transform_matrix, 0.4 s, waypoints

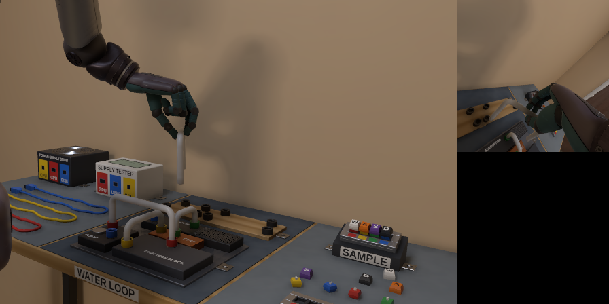R 526 161 214, 28 -21 -94, 74 -58 35, 8, tips 15 36 125, 24 59 125, 6 59 125, -10 42 58, -22 41 53. Camera 20 -558 328, 65 74 -17, 75 -66 4
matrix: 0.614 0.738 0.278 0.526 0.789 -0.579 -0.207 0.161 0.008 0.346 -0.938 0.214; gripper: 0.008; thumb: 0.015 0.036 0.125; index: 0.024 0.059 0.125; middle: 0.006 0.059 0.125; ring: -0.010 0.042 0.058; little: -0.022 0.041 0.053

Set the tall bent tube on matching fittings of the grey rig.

matrix: 0.863 0.476 0.169 0.458 0.505 -0.810 -0.297 0.180 -0.004 0.342 -0.940 0.198; gripper: 0.000; thumb: 0.015 0.042 0.123; index: 0.024 0.056 0.124; middle: 0.006 0.056 0.124; ring: -0.011 0.042 0.058; little: -0.021 0.040 0.053
